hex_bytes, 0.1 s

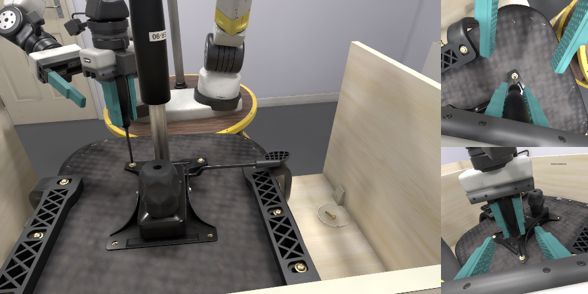R -267 257 590, 76 40 -51, -54 -6 -84, 74. L -207 294 553, -3 100 -6, 55 6 83, 27. Camera 645, -1 56 83, 100 2 0

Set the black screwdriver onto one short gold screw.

8008008008008008005467FE80680A800800800FFF
